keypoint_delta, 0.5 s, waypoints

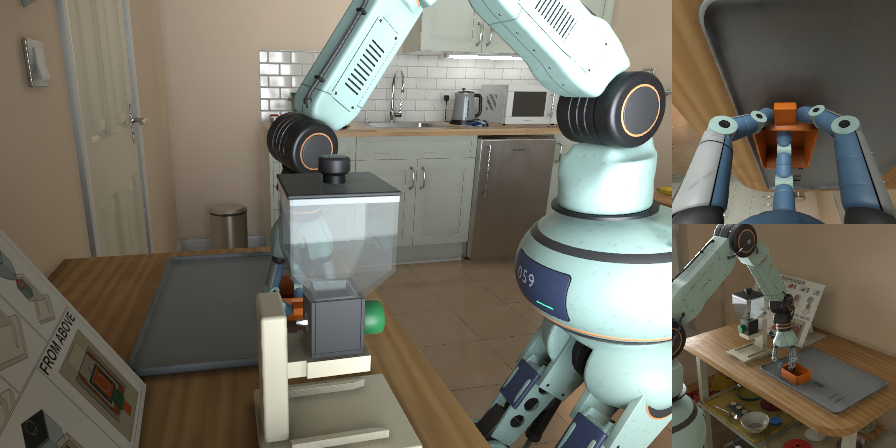R -51 323 676, -3 99 17, -93 -9 35, 22, tips 0 -21 147, 21 12 147, -10 6 147. Base. Camera 361, 0 28 96, 100 -1 0

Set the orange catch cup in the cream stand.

R500500500480498508520502492t500516493i480489490m521488487
